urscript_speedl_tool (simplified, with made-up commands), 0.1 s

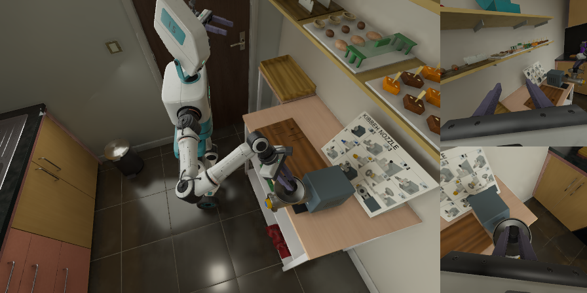R 205 794 350, 52 81 -25, -49 5 -87, 24. L -15 552 1138, 89 17 -42, -43 6 -90, 69. Base. Camera 1075, -8 82 57, 100 10 0

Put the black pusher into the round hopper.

right: speedl(in_tool([-0.047, -0.003, 0.071, 0.00, 0.00, 0.00]), a=5)
right: rq_move(255)
left: speedl(in_tool([0.000, 0.000, 0.000, 0.00, 0.00, 0.00]), a=5)
left: rq_move(118)
set_base([0.000, 0.000, 0.00])
